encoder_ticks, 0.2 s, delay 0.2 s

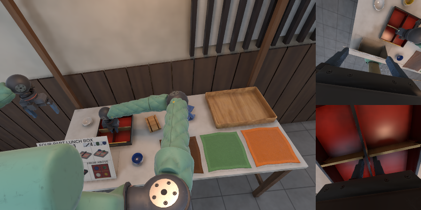R joints 75 20 -102 91 -105 73 -99, 740 63 838, -1 0 -100, -11 -99 0, 27. L joints 94 64 -83 120 96 -98 57, 655 322 1230, 0 0 -100, 0 -100 0, 110. Torso joints 797. Base. Camera -28 -251 1878, 67 -3 -74, -16 -98 -10
2903,2271,884,3080,854,2880,927,27,3120,2774,1100,3414,3146,934,2695,110,797,0,0,2048

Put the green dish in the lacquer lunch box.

2923,2282,895,3099,870,2898,928,34,3120,2774,1100,3415,3145,934,2695,110,797,0,0,2048
